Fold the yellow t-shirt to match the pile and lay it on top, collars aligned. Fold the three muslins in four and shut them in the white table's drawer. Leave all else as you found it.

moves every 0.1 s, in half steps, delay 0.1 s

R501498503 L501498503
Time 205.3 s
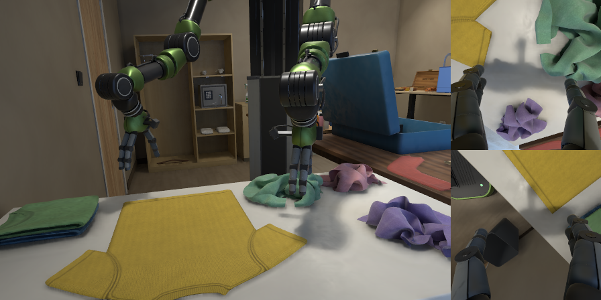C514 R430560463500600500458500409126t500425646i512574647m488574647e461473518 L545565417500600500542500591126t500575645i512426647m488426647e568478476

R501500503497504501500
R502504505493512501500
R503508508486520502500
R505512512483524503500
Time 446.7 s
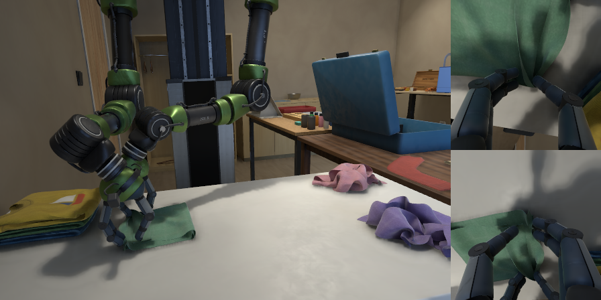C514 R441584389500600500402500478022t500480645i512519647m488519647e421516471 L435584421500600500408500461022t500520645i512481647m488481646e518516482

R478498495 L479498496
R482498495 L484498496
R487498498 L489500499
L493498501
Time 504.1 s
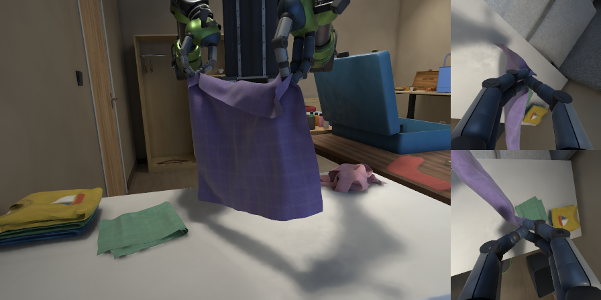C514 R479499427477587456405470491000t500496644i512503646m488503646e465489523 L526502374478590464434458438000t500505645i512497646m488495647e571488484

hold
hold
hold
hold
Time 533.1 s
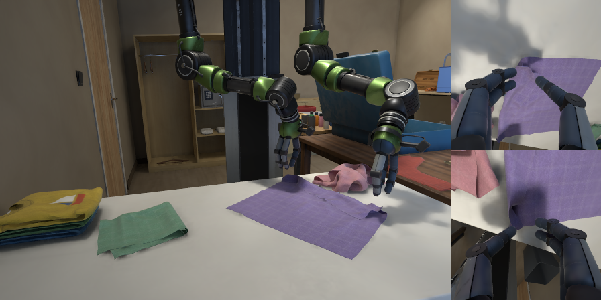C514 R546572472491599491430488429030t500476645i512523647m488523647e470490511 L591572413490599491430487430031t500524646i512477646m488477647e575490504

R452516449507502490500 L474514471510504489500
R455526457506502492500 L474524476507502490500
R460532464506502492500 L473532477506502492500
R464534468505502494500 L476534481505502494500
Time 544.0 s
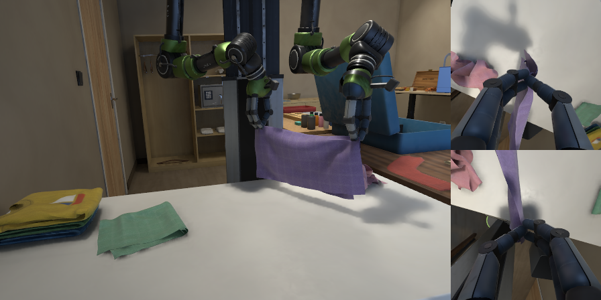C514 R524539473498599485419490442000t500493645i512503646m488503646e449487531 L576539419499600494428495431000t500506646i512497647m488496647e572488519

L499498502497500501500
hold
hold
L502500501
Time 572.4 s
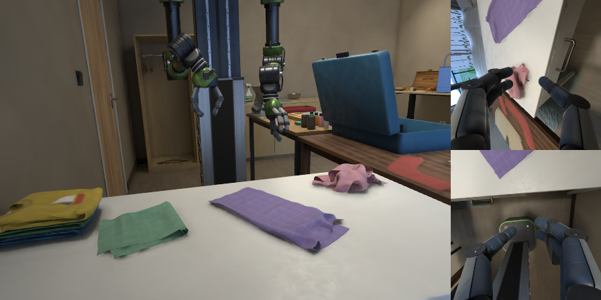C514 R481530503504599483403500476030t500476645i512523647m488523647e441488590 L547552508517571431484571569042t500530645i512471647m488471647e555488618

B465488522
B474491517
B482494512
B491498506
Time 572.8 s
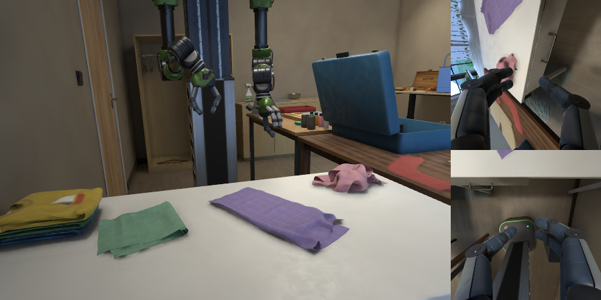C514 R479529516505598483405500470030t500476645i512523647m488523647e433488600 L544552526522570432479571567042t500530645i512471647m488471647e545488636

hold
hold
hold
hold
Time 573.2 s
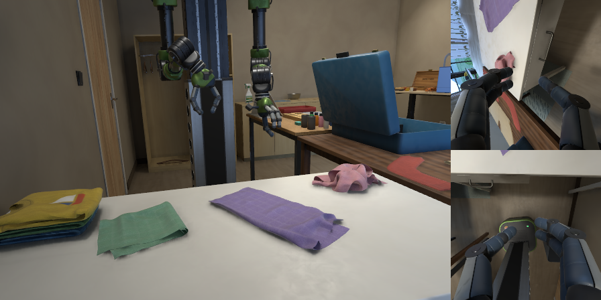C514 R479530517505599484405500469030t500476645i512523647m488523647e432488602 L544552528522571433478571567042t500530645i512471647m488471647e544488639

hold
hold
R498504504 L498502504
R500514500e500516500 L500514500e500516500
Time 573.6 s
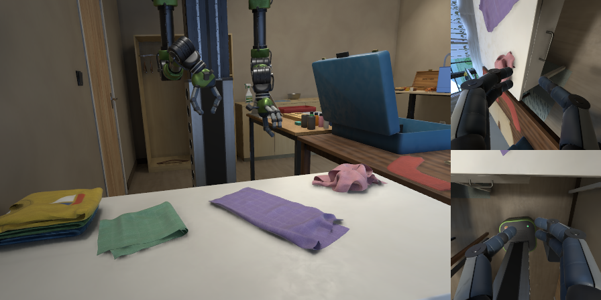C514 R479530517505599484405500469030t500476645i512523647m488523647e432488602 L544552528522571433478571567042t500530645i512471647m488471647e544488639

R500530500e500532500 L500530500e500532500
R500546500e500546500 L500546500e500546500
R499556502e499550502 L500558500e500550500
R499558502e499550502 L499560502e501552498
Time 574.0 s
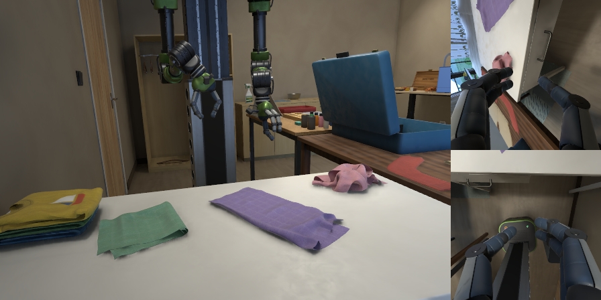C514 R479535517505599484405500469030t500476645i512523647m488523647e432493602 L544557528522571433478571567042t500530645i512471647m488471647e544492639

R501556503e499550502 L501556503e500550500
R501552503e500550500 L501550503e500550500
R501550503e500550500 L501550503e500550500
R499548502e500550500 L499548502e500550500
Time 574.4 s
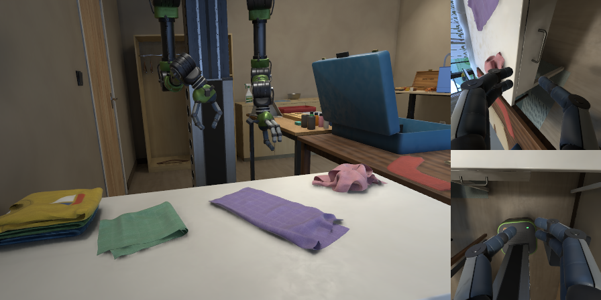C514 R479545517505599484405500469030t500476645i512523647m488523647e432502602 L544568528522571433478571567042t500530645i512471647m488471647e544502638

R499546502e500550500 L499546502e500550500
R499546502e500550500 L499546502e500550500
R499548502e500550500 L499548502e500550500
R499550502e500550500 L499550502e500550500
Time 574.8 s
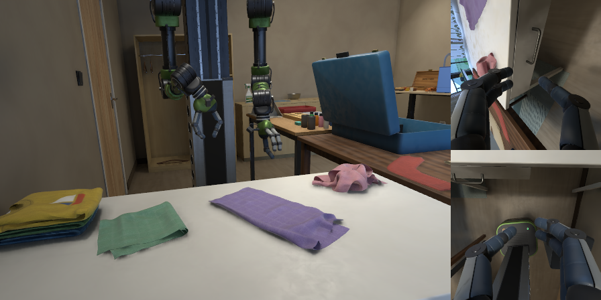C514 R479554517505599484405500469030t500476645i512523647m488523647e432511602 L544577528522571433478571567042t500530645i512471647m488471647e544511638

R499546502e500550500 L499546502e500550500
R499536502e501550498 L499536502e501550503
R499522502e501536498 L499522502e501536503
hold
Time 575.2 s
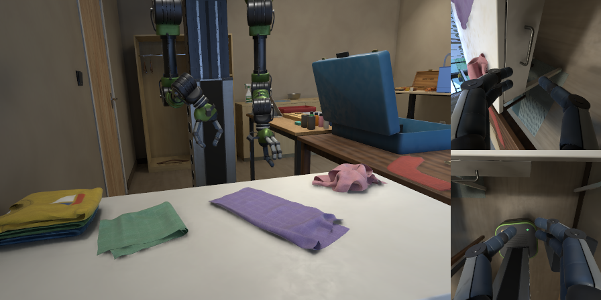C514 R479562517505599484405500469030t500476645i512523647m488523647e432520602 L544585528522571433478571567042t500530645i512471647m488471647e544520639

hold
hold
L495526488492504498500t500495500i500505500m500505500
L489554474486508497500t500495499i500505499m500505499
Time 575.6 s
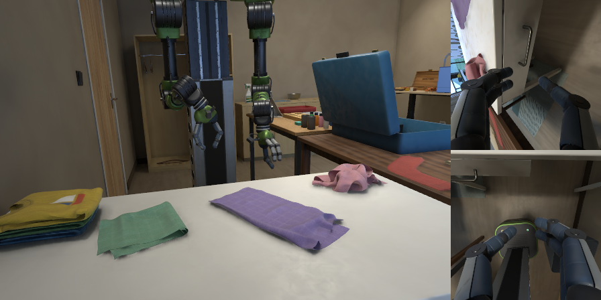C514 R479563517505599484405500469030t500476645i512523647m488523647e432522602 L544586528522571433478571567042t500530645i512471647m488471647e544522639

L488570462481512497500t500497500i500504500m500503500
L492570458481512497500t500494499i500505499m500505499
L497566453484508496500t500488497i500509498m500509498
L502562447488504496500t500500501i500501500m500500501
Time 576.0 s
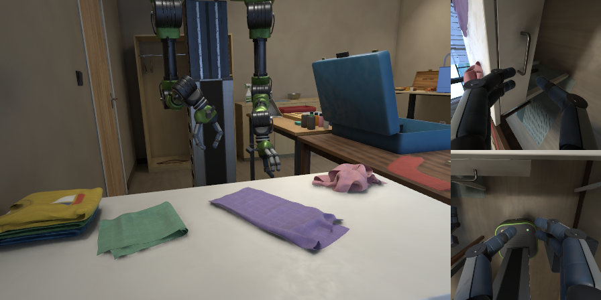C514 R479564517505599484405500469030t500476645i512523647m488523647e432522602 L542597522519563425483577561032t500525645i512476647m488476646e544522635

L506556440490502497500i500497501m500497501
L510550440493502496500
L507534459t500503500
Li500499500
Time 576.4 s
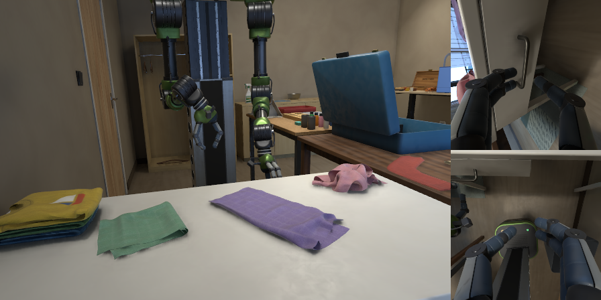C514 R479564517505599484405500469030t500476645i512523647m488523647e432522602 L543607511519558421486582556030t500524646i512477647m488477647e542523623

hold
hold
hold
L500500500
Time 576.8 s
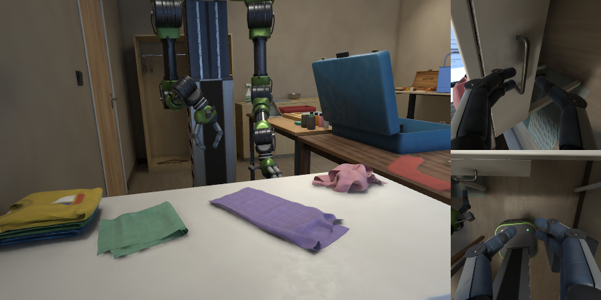C514 R479564517505599484405500469030t500476645i512523647m488523647e432522602 L544609509519557420487582556032t500525645i512476647m488476647e542523620

L502502496
L502504492
L502506492
L502506492
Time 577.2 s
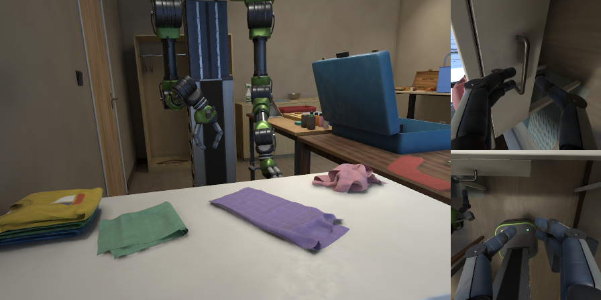C514 R479564517505599484405500469030t500476645i512523647m488523647e432522602 L544610508519557420487582556032t500525645i512476647m488476647e542523619

L503506490
L503506490499500502500
L503508490
L502508492
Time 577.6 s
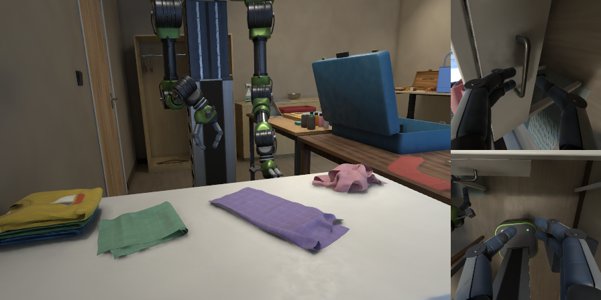C514 R479564517505599484405500469030t500476645i512523647m488523647e432522602 L544611506519557420487582556032t500525645i512476647m488476647e542523617

L501506489
L503506490
L503506490
L502506492
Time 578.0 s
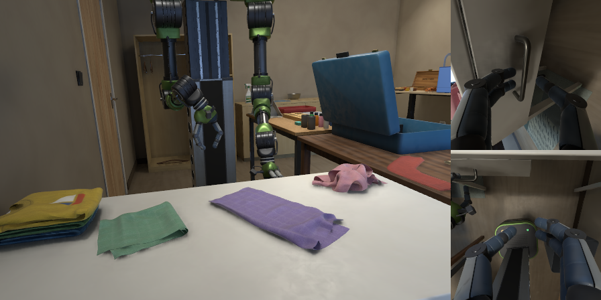C514 R479564517505599484405500469030t500476645i512523647m488523647e432522602 L545612504519557420486582556032t500525645i512476647m488476647e542523614

L503506490
L503506490
L503508490
L502506492
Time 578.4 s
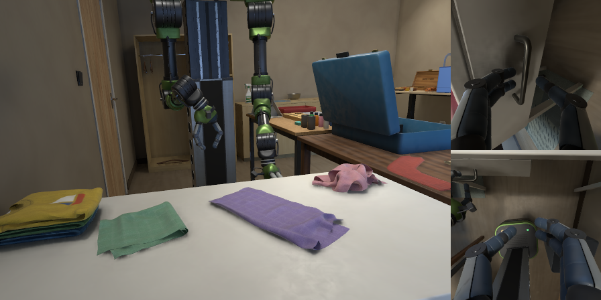C514 R479564517505599484405500469030t500476645i512523647m488523647e432522602 L545614502519557420486582556032t500525645i512476647m488476647e542523611

L501504494
hold
L500500500
hold
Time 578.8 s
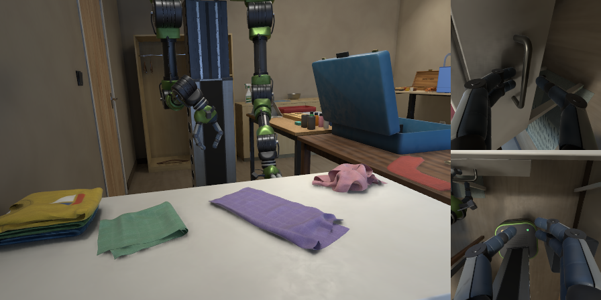C514 R479564517505599484405500469030t500476645i512523647m488523647e432522602 L546615501519557420486582556032t500525645i512476647m488476647e541523609

hold
Lt500495500i500505500m500505500
hold
Li500505500m500505500
Lt500495500i500505500m500505500
Li500505500m500505500
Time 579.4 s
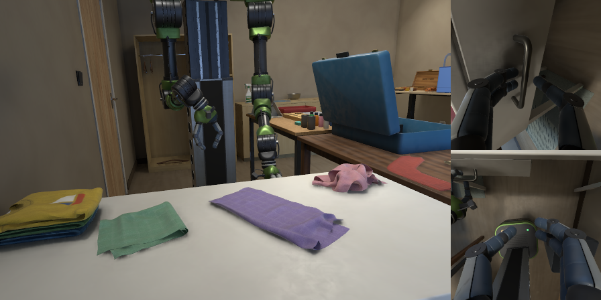C514 R479564517505599484405500469030t500476645i512523647m488523647e432522602 L546615501519557420486582556023t500521645i512480647m488481647e541523609

Lt500495500i500505500m500505500
Lt500495500i500505500m500505500
Lt500495500i500505500m500505500
Lt500495500i500505500m500505500
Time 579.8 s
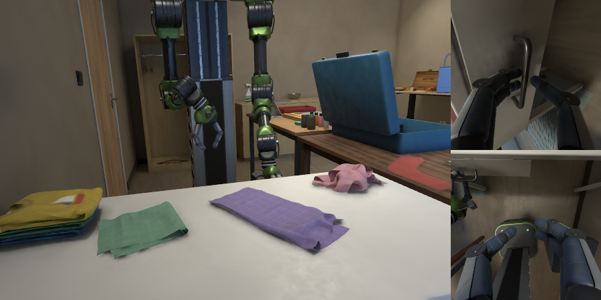C514 R479564517505599484405500469030t500476645i512523647m488523647e432522602 L546615501519557420486582556012t500515645i512486647m488486647e541523609

Lt500495500i500506500m500506500
Lt500495500i500506499m500501499
Lt500495500i500501499m500500499
Lt500498499i500503499m500504499
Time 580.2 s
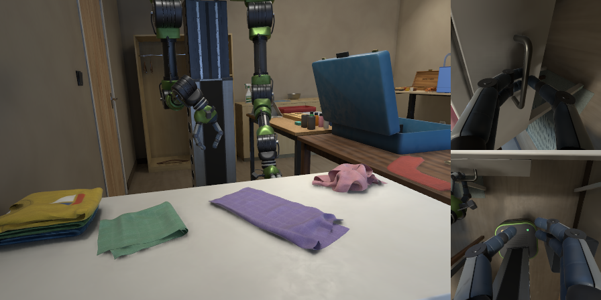C514 R479564517505599484405500469030t500476645i512523647m488523647e432522602 L546615501519557420486582556002t500509645i512491647m488490647e541523608

Lt500491495i500510496m500512496
Lt500483490i500518492m500519492
Lt500480487i500519490m500520490
Lt500481489i500516492m500516492
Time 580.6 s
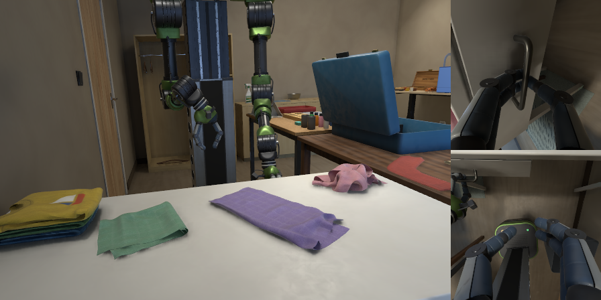C514 R479564517505599484405500469030t500476645i512523647m488523647e432522602 L546615500519557420486582556000t500505643i512496645m488496645e541523608

Li500514493
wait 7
L498494508
L496494512
L496494516
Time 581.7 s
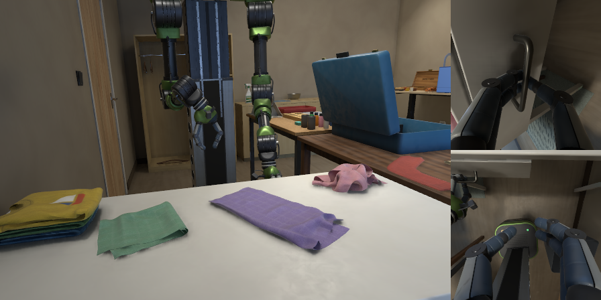C514 R479564517505599484405500469030t500476645i512523647m488523647e432522602 L546616501519557420486582556000t500504643i512498645m488497645e541523608

L495494518
L495494518
L496494516
L495494515
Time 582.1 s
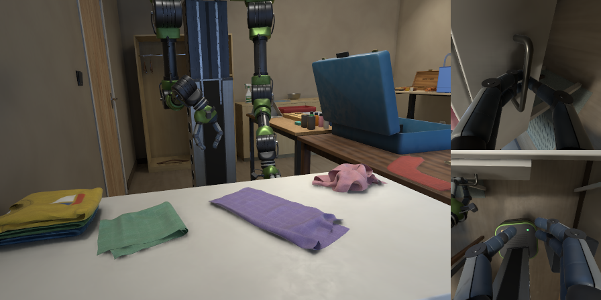C514 R479564517505599484405500469030t500476645i512523647m488523647e432522602 L545616503519558420486582556000t500504643i512498645m488497645e542523611

L495494515
L495494518m500513493
L495494518
L495494518
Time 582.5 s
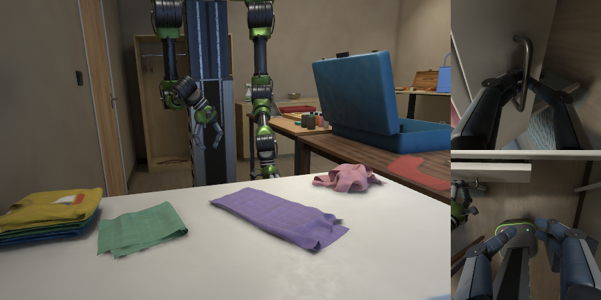C514 R479564517505599484405500469030t500476645i512523647m488523647e432522602 L545616505519558420486582556000t500504643i512498645m488497645e542523613

L495494515
L495494515
L495494515m500514493
L494494517t500484491
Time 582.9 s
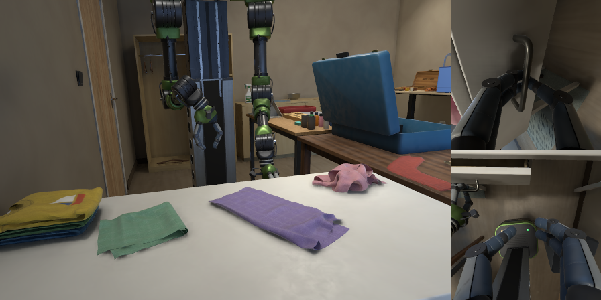C514 R479564517505599484405500469030t500476645i512523647m488523647e432522602 L544616508519558420486582556000t500504643i512498645m488497645e542523616

L495494515
L496494512
L496494507
hold
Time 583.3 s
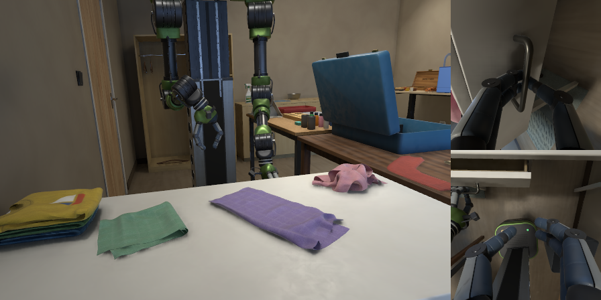C514 R479564517505599484405500469030t500476645i512523647m488523647e432522602 L544616510519558420486582556000t500504643i512498644m488498645e542523618

hold
hold
L497494505t500483490
L495494509
L495494513
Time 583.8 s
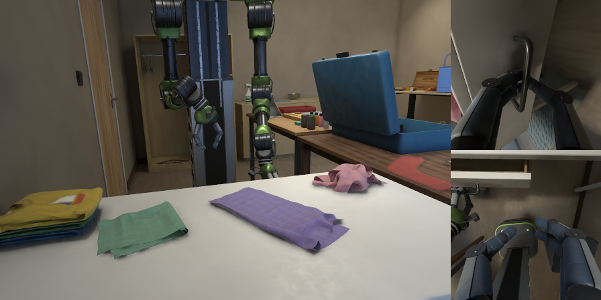C514 R479564517505599484405500469030t500476645i512523647m488523647e432522602 L544616511519558420486582556000t500504642i512498644m488498645e542523618

L495494515
L494494517
L494494517
L494494517
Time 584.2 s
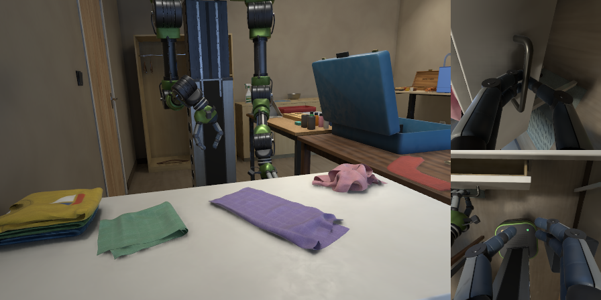C514 R479564517505599484405500469030t500476645i512523647m488523647e432522602 L543616513519558420486582556000t500503642i512498644m488498645e542523620

L495494515
L495494515
L495494515
L494494517
